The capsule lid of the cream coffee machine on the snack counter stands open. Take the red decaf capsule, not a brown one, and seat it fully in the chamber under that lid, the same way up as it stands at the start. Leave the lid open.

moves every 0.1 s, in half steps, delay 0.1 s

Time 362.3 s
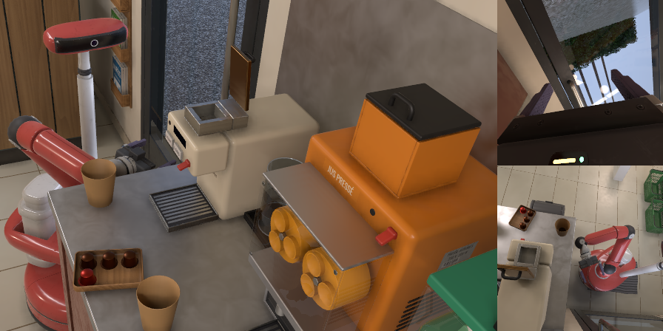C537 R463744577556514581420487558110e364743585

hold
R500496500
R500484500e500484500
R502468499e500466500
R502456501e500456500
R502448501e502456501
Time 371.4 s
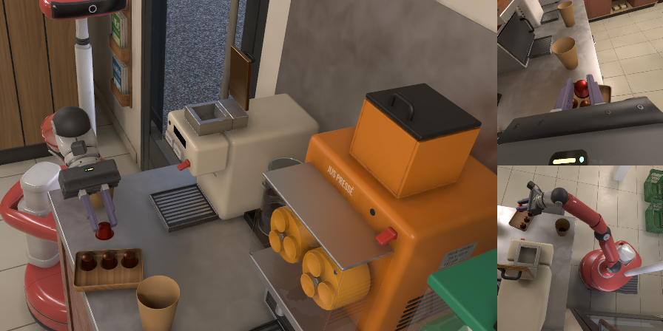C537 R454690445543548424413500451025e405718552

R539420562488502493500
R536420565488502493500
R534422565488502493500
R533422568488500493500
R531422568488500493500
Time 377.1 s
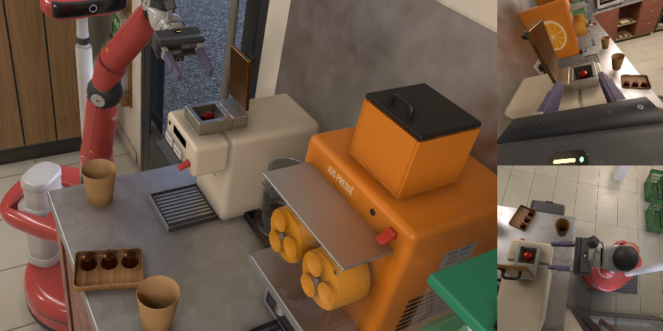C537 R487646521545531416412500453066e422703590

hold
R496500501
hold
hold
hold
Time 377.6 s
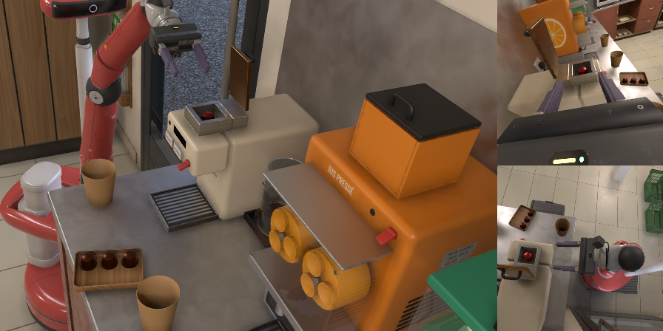C537 R486646522545532417412500453066e421703591

hold
hold
hold
hold
hold
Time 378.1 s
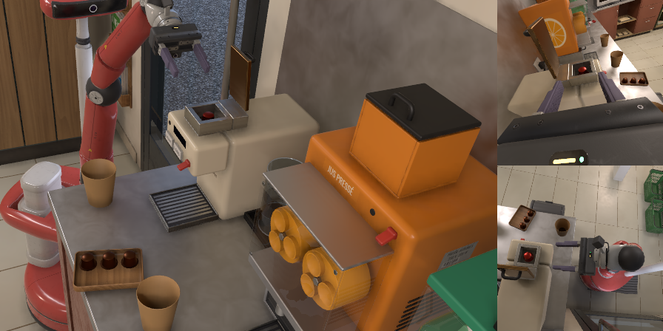C537 R486646522545532417412500453066e421703591

hold
hold
hold
hold
hold
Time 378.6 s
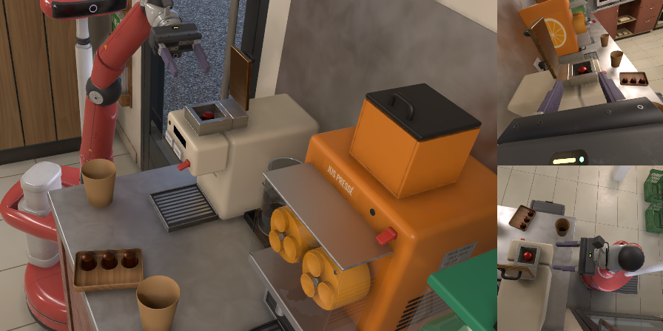C537 R486646522545532417412500453066e421703591

done
